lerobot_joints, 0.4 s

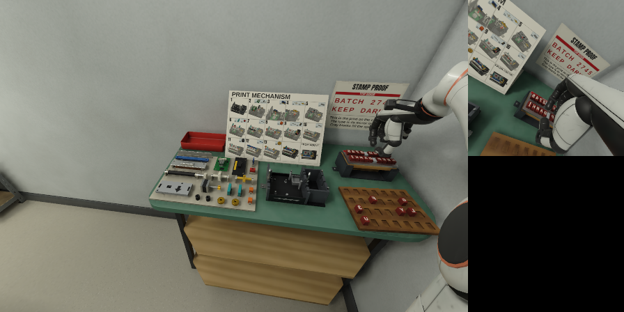R joints 20 9 82 0 65 -47, 672 -141 160, 1 0 -100, 100 7 1, 9, tips 24 45 154, 25 89 156, 9 61 104, -14 57 93, -30 56 82. Torso joints 304. Base. Camera 25 180 535, 77 22 -60, 28 -96 0
{"j1.pos": 19.8, "j2.pos": 9.2, "j3.pos": 81.6, "j4.pos": -0.3, "j5.pos": 64.7, "j6.pos": -46.8, "grip.pos": 6, "thumb_x.pos": 24.5, "thumb_y.pos": 45.1, "thumb_z.pos": 154.4, "index_x.pos": 24.7, "index_y.pos": 89.1, "index_z.pos": 156.4, "middle_x.pos": 8.5, "middle_y.pos": 61.3, "middle_z.pos": 104.4, "ring_x.pos": -13.9, "ring_y.pos": 56.6, "ring_z.pos": 92.6, "little_x.pos": -30.4, "little_y.pos": 56.3, "little_z.pos": 81.8, "t1.pos": 303.7, "forward.pos": 0.0, "left.pos": 0.0, "turn_left.pos": 0.0}

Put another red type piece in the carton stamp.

{"j1.pos": 28.0, "j2.pos": 2.7, "j3.pos": 84.4, "j4.pos": -1.0, "j5.pos": 70.9, "j6.pos": -51.5, "grip.pos": 6, "thumb_x.pos": 24.5, "thumb_y.pos": 45.2, "thumb_z.pos": 154.4, "index_x.pos": 24.5, "index_y.pos": 88.7, "index_z.pos": 156.3, "middle_x.pos": 8.4, "middle_y.pos": 62.0, "middle_z.pos": 105.1, "ring_x.pos": -13.9, "ring_y.pos": 56.7, "ring_z.pos": 93.6, "little_x.pos": -29.7, "little_y.pos": 55.3, "little_z.pos": 84.7, "t1.pos": 303.6, "forward.pos": 0.0, "left.pos": 0.0, "turn_left.pos": 0.0}
